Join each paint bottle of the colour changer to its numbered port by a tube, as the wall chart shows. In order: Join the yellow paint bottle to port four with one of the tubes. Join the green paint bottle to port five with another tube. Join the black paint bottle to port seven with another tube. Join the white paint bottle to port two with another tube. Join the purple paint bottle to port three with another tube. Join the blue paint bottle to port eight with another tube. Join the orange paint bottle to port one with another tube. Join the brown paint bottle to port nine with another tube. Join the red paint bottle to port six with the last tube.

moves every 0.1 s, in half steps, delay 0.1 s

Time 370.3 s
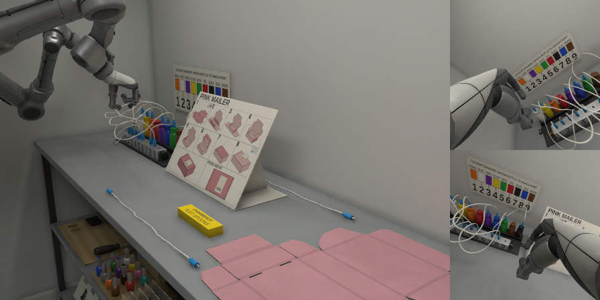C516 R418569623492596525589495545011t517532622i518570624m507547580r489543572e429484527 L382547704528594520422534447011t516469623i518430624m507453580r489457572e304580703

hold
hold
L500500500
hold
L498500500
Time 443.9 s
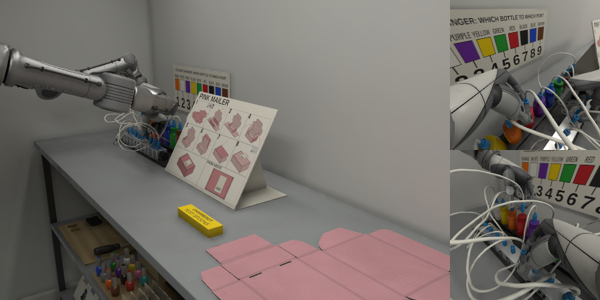C516 R424607681457586527554500584001t518539623i519563624m507548570r489546562e424547561 L431593712508586450401500483001t518461623i519437624m507452568r489453560e331555683

Rm500499502r500499502 Li500504499m500500503r500501502
Rt500504499
Rt500505499i500495498 Li501505498
Rt501506498i501494497m500501500 Li501505498
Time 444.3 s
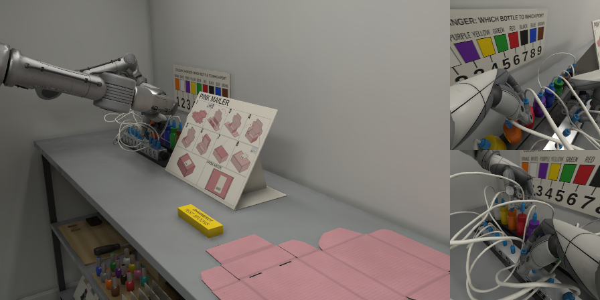C516 R424607681457586527554500584000t518539622i519563624m507547572r489545563e424547561 L431593712508586450401500483001t518461622i519437624m507452571r489455563e331555683

Ri501494498m500501499r500501499 Lr500500501
Rm500501498 Li501504498
Lm500500501
hold
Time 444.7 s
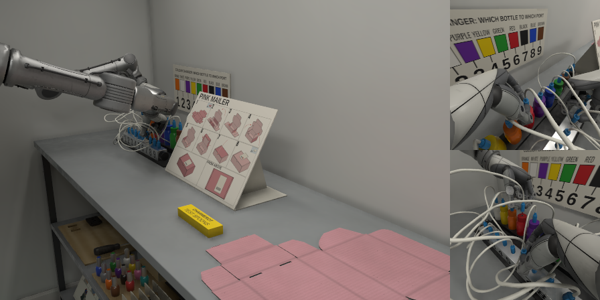C516 R424607681457586527554500584000t518539622i519563624m507548570r489546562e424547561 L431594712508586450401500483001t518461622i519437624m507452571r489455564e331555683

Rt501505499i501495498 Li500505498
R499500496502500502500m500500501 L497500495501500496500
R499504496505500505500 L495502495501500492500m500500499
R497508495t500504499r500499501 L495504495501500492500i501505498r500500499
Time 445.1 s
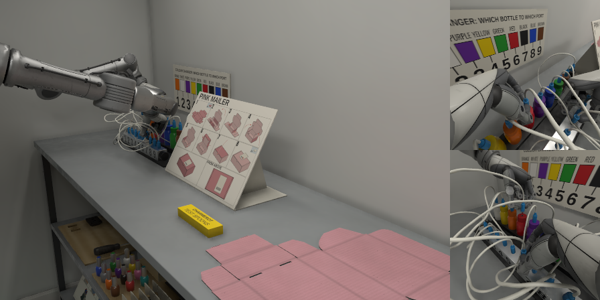C516 R424608681456586527554500584001t518539623i519563624m507548570r489546562e424548561 L431594712509586450401501484001t518461622i519437624m507452572r489455564e329556683

R496508497502500502500t500505498m500499501 L499506496
R496510497t500504498i500496498 L499508496
R497512495m500499502r500500502 L499510496
R497508495
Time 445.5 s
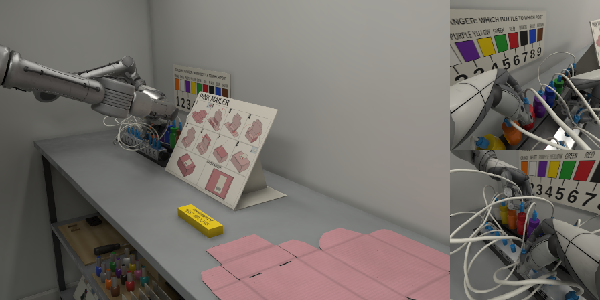C516 R424610681455585528553500585000t518539622i519563624m507547571r489545563e423551561 L431596712512586450401504484000t518461622i519437624m507452571r489455563e329558682

Rt500507498i501493497r500500501 Lt501494498i501506498
Rt501510497i502490496m500501498r500500499 L499502496t501492498i501508497m500500498r500499499
Rt501513496i502487494r500500498 Lt501490497i502510496r500499498
Rt501514495i502486493m500501497r500501498 Lt501489496i502511495m500499498
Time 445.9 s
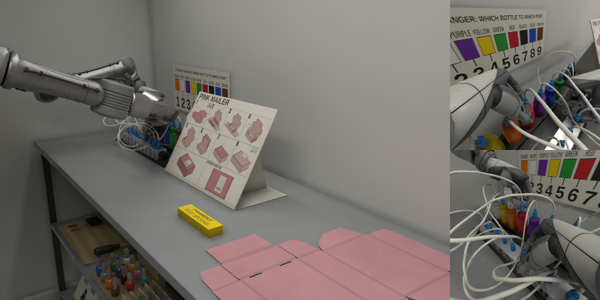C516 R424610681455585529554500584000t518540622i519563624m507548571r489546562e423551561 L430596712512586450401504484000t518461622i519437623m507452570r489454562e329557682

Rt501513496m500501498 Lt501488496
Rt501512496i502488495m500501498 Lt501488496m500500499
Rt501511496i502489495 Lt501488496
R498502498t501511496i502490495 Lt501489496m500500499
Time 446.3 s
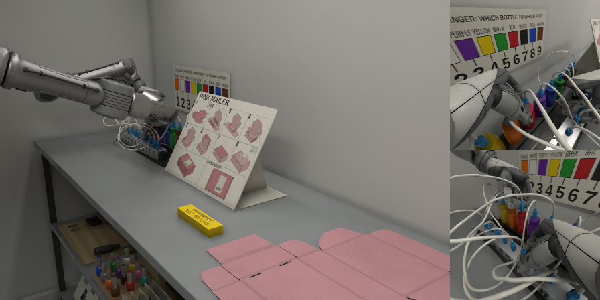C516 R424610681455585529554500584000t518540622i519562624m507549568r489547561e423551561 L430596712512586450401504484000t518461622i519438623m507451568r489454561e329557682

Rt501510497
Rt501510497i502490496
Rt502517494i503484492m500499501 Lt502483493i503516492m500500501
R498504498t503527487i505475484r500499501 L499504496t503473487i505525485r500500501
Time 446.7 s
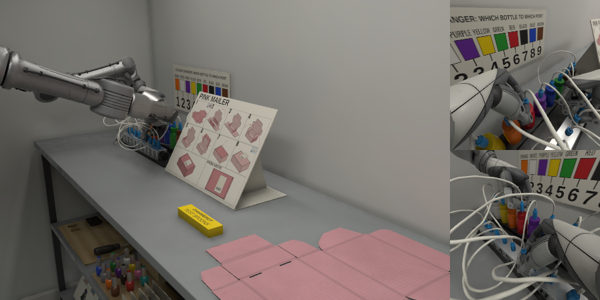C516 R424611681455585529554500584000t518539622i519562624m507549568r489547561e422551561 L430596712512586450401504484000t518461622i519438623m507451568r489454561e329557682

Rt504531484i507471480 Lt504468483i505528480
R498506498t504532483r499500500 L501506494t504468483r499500500
R498510498t504531483m500501499 L501508496t504468483m500500499
R498510498t504531483 L499510496t504468483r500499499
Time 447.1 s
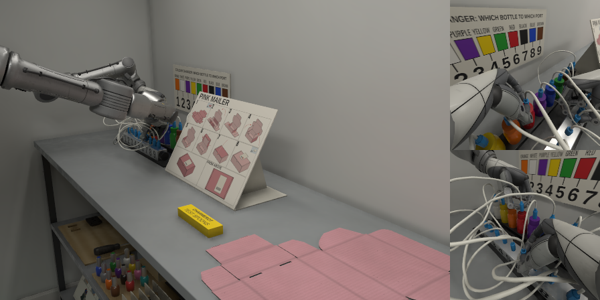C516 R424611681455585529554500584000t518540622i519562623m507548569r489546561e422552561 L430597712512586450401504483000t518461622i520439623m507451569r489454561e330557682

R498512498t504531483 L499512496t504468483
R498514498t504531484 L501514496t504468483
R498514498t504531484 L501514496t504468483
R498516498t504531484 L501516496t504468483
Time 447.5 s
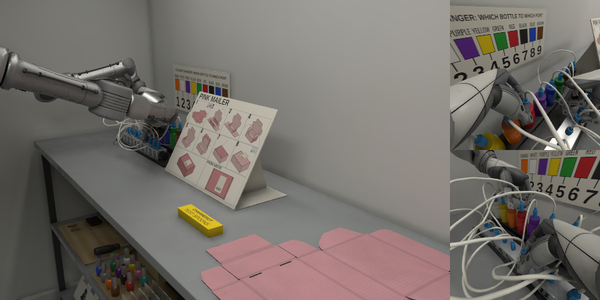C516 R424611681455585529554499584000t518540622i519562623m507549568r488547560e422552561 L430597712512586450401504483000t518461622i520439623m507451568r489453561e330557682

R498518498t504531484 L501518496t504468483
R498518498t504531484 L499518496t504468483
R496518497t504531484 L499518496t504468483
Rt504531484 Lt504468484
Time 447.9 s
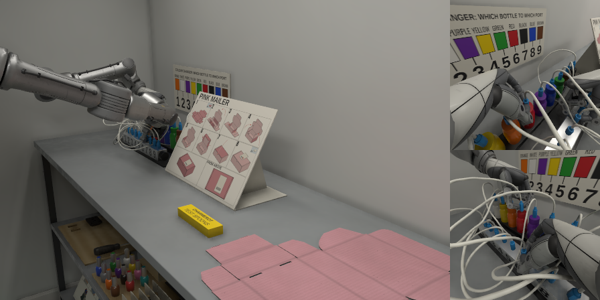C516 R424612681455585529554499584000t518539621i519562623m507549568r488547560e421553562 L430597712512586451401505484000t518461622i520439622m507451568r489453561e330557682

R496516499t504531484 L501516496t504468484
R496510499t504531484 L501510496t504468484
R496506497t504531484 L499506496t504468484
R498502498t504531484 L499502496t504468483
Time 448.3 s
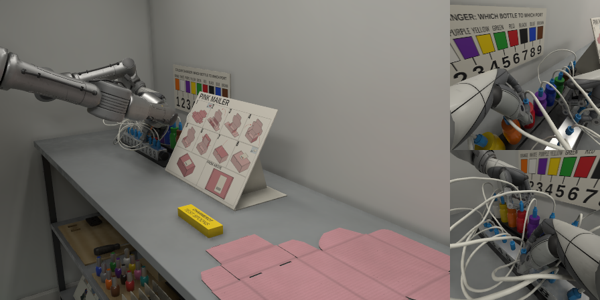C516 R424612681455585529554499584000t518539621i519562623m507549568r488547560e421553562 L430597712512586451401505484000t518461622i520439622m507451568r489453561e330557682

R496500497t504531484 Lt504468483
Rt504532484 Lt504468483
Rt504531484 Lt504468483
Rt504531484 Lt504468483
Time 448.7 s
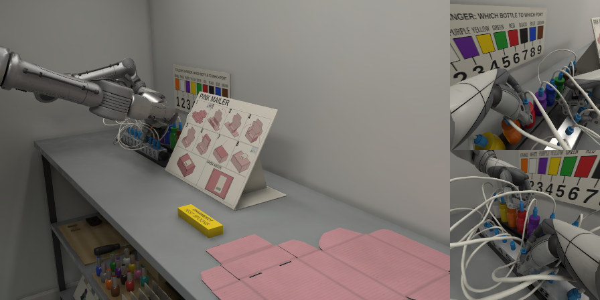C516 R424612681455585529554500584000t518540622i519562623m507549568r488547560e422552561 L430597713512586450401504483000t518461622i520439622m507451568r489453561e330558682

Rt504531484 Lt504468483
Rt504531484 Lt504468483
Rt504531484 Lt504468483
Rt504531484 Lt504468483
R498498498t503527487i505475484r501500499 L499498494t503472487i504524485r500500499
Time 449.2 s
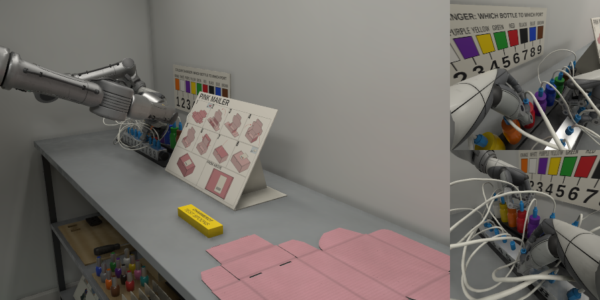C516 R424612681455585529554500584000t518540622i519562623m507549568r488547560e422552561 L430597713512586450401504484000t518461622i520439622m507451568r489453561e329558682

R498490498t502522490i504479488m500500499 L499490494t503476489i504521488
R498482498t502517493i503484491 L499484496t502478491i503518490
R496478497t501514495i502487494 L499478496t502483493i503514492m500500499
R496478497t501511496i500490495 L499478496t501489496i502509496m500499498r500499499
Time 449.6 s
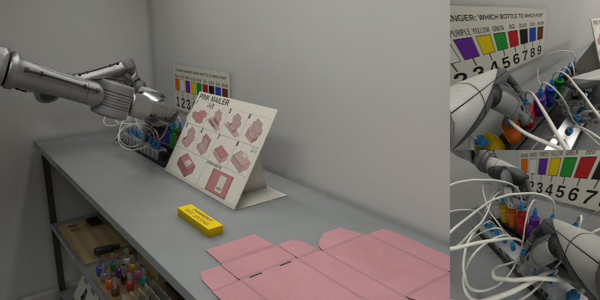C516 R424610681455585528554500584000t518539622i522562624m507549567r489547560e423550561 L430596713512586450401504484000t518461622i519439623m507451568r489453560e329558683

Rt501509497i499492496 L499488496t501492498i500506498r500500499
R499494496t500505499i499496498 L499494496t501495498i497504498m500500501r500501500
Rt500504499m500499503r500499502 Li499504498m500501503r500501502
Rm500499504r500499504 Lt501495498i500504498m500501504r500501503
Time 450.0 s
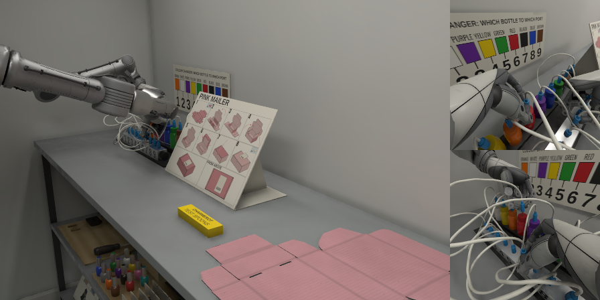C516 R424608681455585529554500584001t518539623i519563624m507549567r489547559e424549560 L431594712512586450401504484001t518461623i519437624m507451567r489453559e329557683

Ri501496498m500499504r500499504 Li500504499m500501504r500501504
Rm500500503r500499503 Lm500501503
Rt501503499i501496499m500500503r500499502 Lm500501502r500501502
Rm500500503r500499502
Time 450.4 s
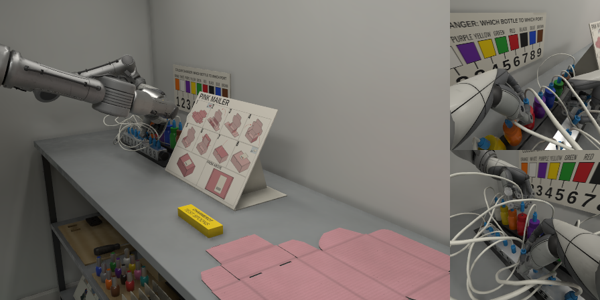C516 R424608681455585529554500584000t518539623i519563624m507548572r489545564e424549560 L430594712512586450401504484000t518461623i519437624m507452571r489455564e329557683

Rt500504499 Lm500500501
Lm500500501r500500501
Rr500500501
Rt500503499m500500501r500500502 Lm500500501
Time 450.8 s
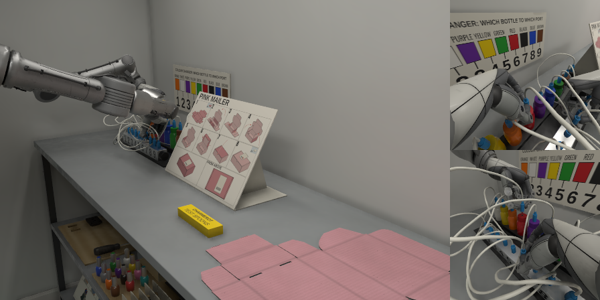C516 R424608681455585529554500584000t518539623i519563625m507548574r489544566e424549560 L431594712512586450401504484000t518461623i519437624m507453573r489455565e329557683

Ri500497499m500500502
R501498496502500502500r500500502 L499498496500498498500
R501502496501500504500m500500502r500500502 L499500496501498496500
R501506496r500500502 L499504496501500496500
R499508496m500500502 L499508496
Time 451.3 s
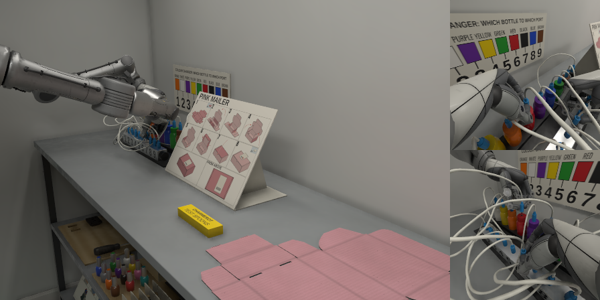C516 R424609681454584529553500584001t518539623i519563625m507547577r489544567e423551560 L431594712514586451402506483000t518461623i519437624m507453573r489455565e328558683

R499510496r500500502 L499510496
R497510495 L499510496
R496506497
hold
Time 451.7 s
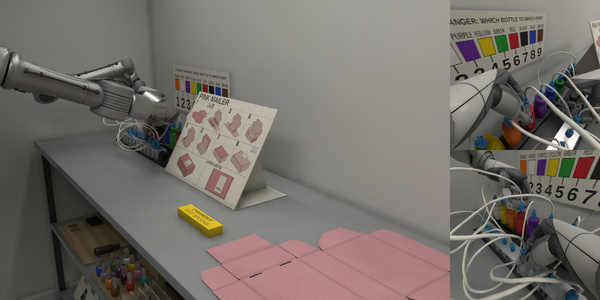C516 R424610681454584529554500584000t518539623i519563625m507547578r489544569e422552561 L431596712514586450402506483000t518461622i519437624m507453573r489455565e328559682

Li501505498
Lt501494499i501506498m500500499r500500499
R499502496 L499502496t501493498i501507497m500499498r500500498
Lt501492498m500499497r500499497
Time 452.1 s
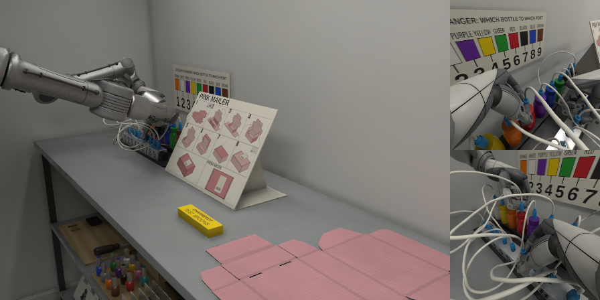C516 R424610681454584529554500584000t518539623i519563625m507547578r489544569e422552561 L431596712514586450402506483000t518461622i519437624m507453573r489455564e328559682

Lt501493498m500500497
Lt501493498m500500498r500499498
Lt501493498
Lt501493498
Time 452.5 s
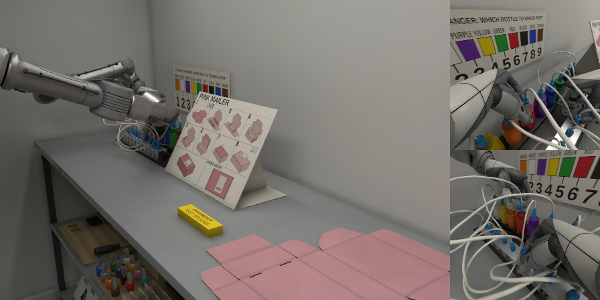C516 R424611681454584529554500584000t518539623i519563625m507547578r489544569e422552561 L431596712514586450402506483000t518461622i519437624m507452569r489454561e328559682

Rt501509497i502491496 Lt501486495i502513494m500500501r500501501
R498504498t502520492i504481489m500500498r500500498 L499504496t503476489i505523486r500501502
R498506498t504530485i506472481m500500497r500500497 Lt504468483i507529479r500500501
R499506496t504532482i507470478m500500497r500500497 L501506496t504467483m500500499r500499499
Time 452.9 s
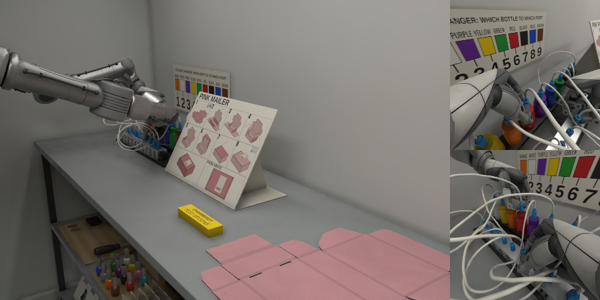C516 R424611681454584529553500584000t518540622i519562624m507547576r489544568e422552561 L430596712514586451402506483000t518461622i519439623m507452570r489455562e328559682

R499508496t504532482i507471479m500500497r500500497 L501508496t504467482m500499498
R498510498t504532482m500500497r500501497 L501510496t504467482
R498512498t504532482m500500497r500501497 L501512496t504467482r500500499
R498514498t504532482m500500497r500501497 L501514496t504467483
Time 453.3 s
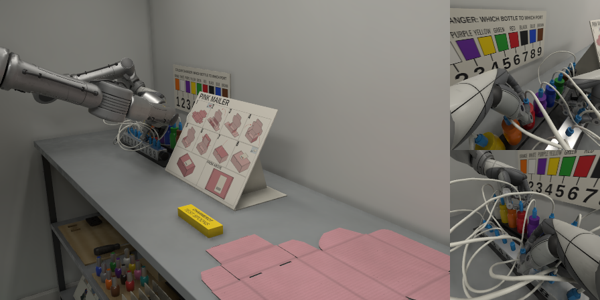C516 R424611681454584529553500584000t518540622i519561623m507547573r489545563e421553561 L430597713514586451402506483000t518461622i519439623m507451568r489454561e329559682

R498514498t504532483m500500497 L501514496t504467483
R498516498t504532483m500501497r500501498 L501516496t504467483
R498516498t504532483 Lt504467483
R498518498t504532483 L501518496t504467483
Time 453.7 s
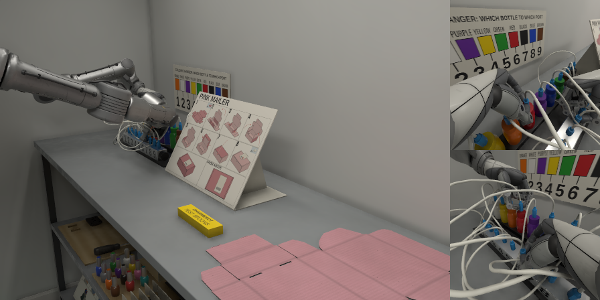C516 R424612681454584530554500584000t518539622i519561623m507548569r489546561e421554561 L430597713514586451402507483000t518461622i519439623m507451568r489454560e329558682

Rt504532483 Lt504467483
Rt504532483 Lt504467483
R498510498t504532483 L501514494t504467483i506528481
R498500498t504532483 L501508494t504467483
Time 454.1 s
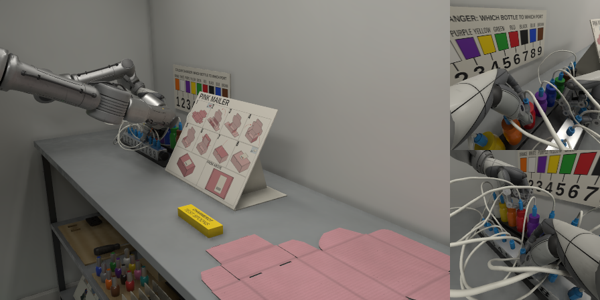C516 R424613681454584529554500584000t518540622i519561623m507548568r489546560e420554561 L430598713514586451402507483000t518461622i519439622m507451568r489454560e329558682

R498496498t504532483 L501504494t504467483
R498494498t504532483 L501500494t504467483
R498492498t504532483 Lt504467483
Rt504530485i506474482m500500499 Lt504467483
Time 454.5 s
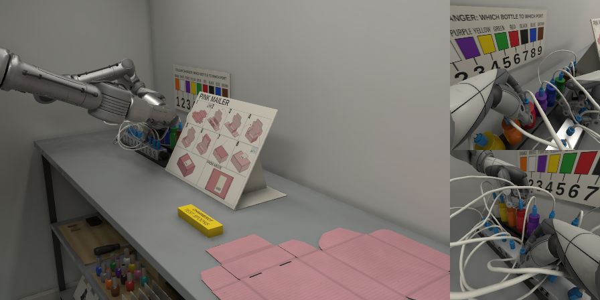C516 R424613681454584529554501584000t518540622i519561623m507548568r489546560e421554561 L430598713514586450402506483000t518461622i519439623m507451568r489454560e329559682

Rt504532482i507471479 Lt504467483
Rt504532482 Lt504467483
Rt504532482 Lt504467483
Rt504532482 Lt504467483
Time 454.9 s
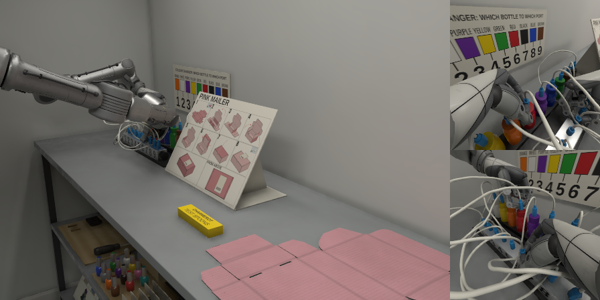C516 R424613681454584529554501584000t518540623i519561623m507548567r489546560e421553561 L430598713514586450402506483000t518461622i519439623m507451568r489454560e329559682

Rt504532482 Lt504467483
Rt504532482 Lt504467483
Rt504532482 L501496494t504471486i505524484m500500499
Rt504532482 L501488494t503477490i504519489r500499499
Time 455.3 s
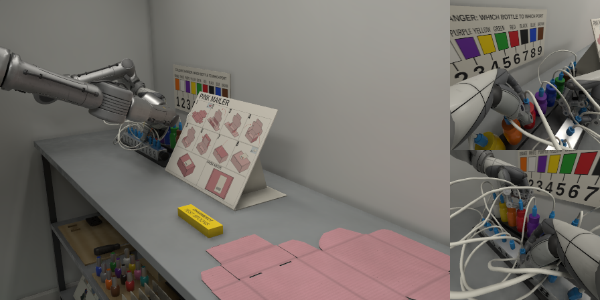C516 R424613681454584529554501584000t518540623i519561623m507548567r489546560e421553561 L430597713514586450402506483000t518461622i519439623m507451568r489454560e328559682

Rt504532482 L501482494t502482493i503514493
Rt504532482 L501476494t501485494i502512494
Rt504532482 L499480494t501487496i500510496
Rt504532482 Lt501492497i498507497
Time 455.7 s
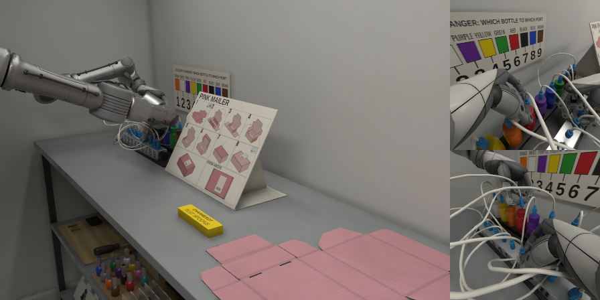C516 R424613681454584529554501584000t518540623i519561623m507548567r489546560e421553561 L431594712514586450402506483000t518461623i519438624m507451567r489453560e328558683

Rt504532482 Lt501495498i501503498m500500501r500501501
Rt504532482 Lt501496498i501503498m500501503r500501503
Rt504532482 L499496496m500501504r500502504
Rt504532482 Lm500501504
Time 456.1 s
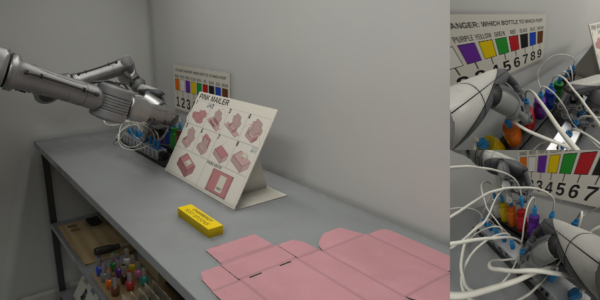C516 R424613681454584529554501584000t518540623i519561623m507548567r489546560e422553561 L431594712514586450402506483000t518461622i519437624m507452570r489454562e328558683

Rt504532482 Lr500501502
Rt504532482
Rt504532482
Rt504532482
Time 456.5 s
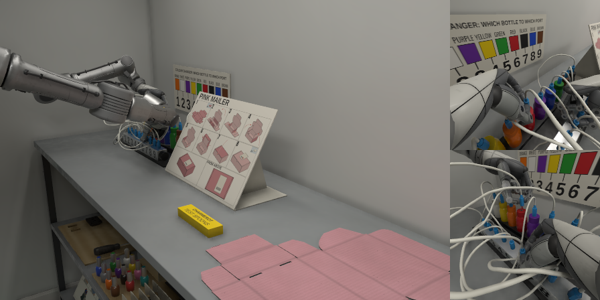C516 R424613681454584529553501584000t518540623i519561623m507548567r489546560e422553561 L431594712514586450402506483000t518461622i519437624m507453572r489455564e328558683

Rt504532482
Rt504532482
Rt504532482
Rt504532482
Rt504532482 L498498498501500504500
Rt504532482 L498500498502500512500
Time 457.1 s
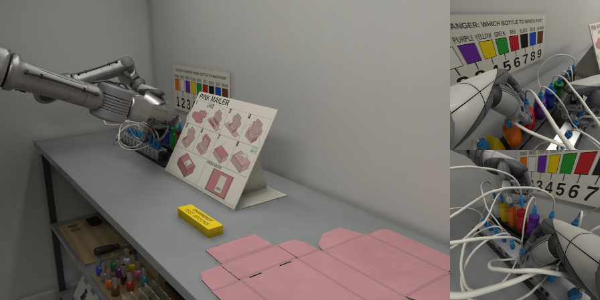C516 R424613681454584529553501584000t518540623i519561623m507548567r489546560e422553561 L431594712514586450402506483000t518461622i519437624m507453572r489455564e328558683

Rt504532482 L499502496502500512500
Rt504532482 L497504495t501494498i501505498
Rt504532482 L497506495t501495499
Rt504532482 L497508495i500505498
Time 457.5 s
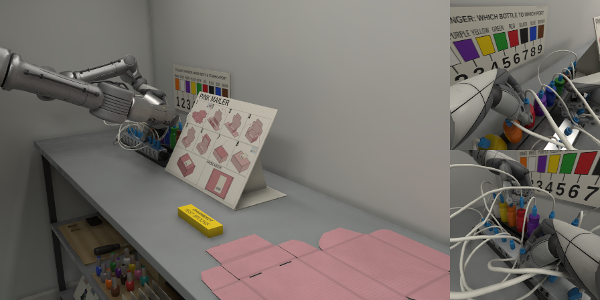C516 R424613681454584529553501584000t518540623i519561623m507548567r489546560e422553561 L430595713508587451401500483000t518461622i519437624m507453572r489455564e330556682

Rt504532482 L499508496
Rt504532482
Rt504532482
Rt504532482 Lt501494498m500500499r500500499
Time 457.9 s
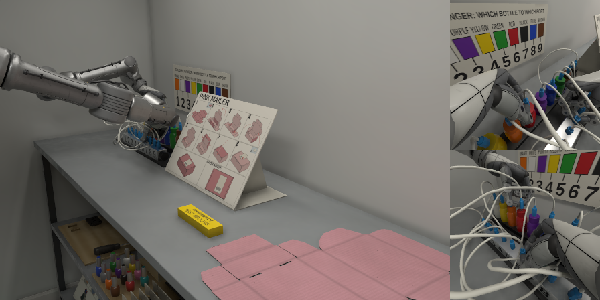C516 R424613681454584529554501584000t518540623i519561623m507548567r489546560e421553561 L431596713508587451401500483000t518461623i519437624m507453572r489455564e331556682

Rt504532482 Lt501493498i501506498r500499499
Rt504532482 Lt501492498i501507498m500499498r500499498
Rt504532482 Lt501491497i502509496m500499497r500499498
Rt504532482 Lt501491497r500499498
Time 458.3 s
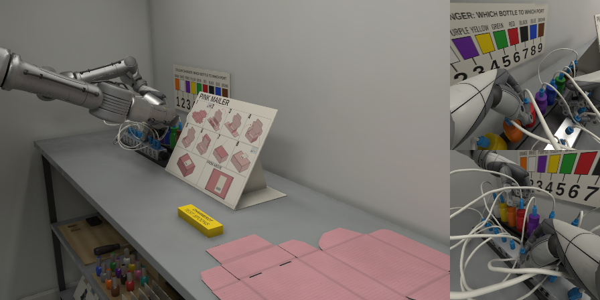C516 R424613681454584529554501584000t518540623i519561623m507548567r489546560e421553561 L431596713508587451401500483000t518461622i519437624m507452571r489454563e331556682

Rt504532482 Lt501492498i501508497
Rt504532482 Lt501492498i501507497m500500499r500500499
Rt504532482 Lt501492498r500500499
Rt504532482 Lt501492497
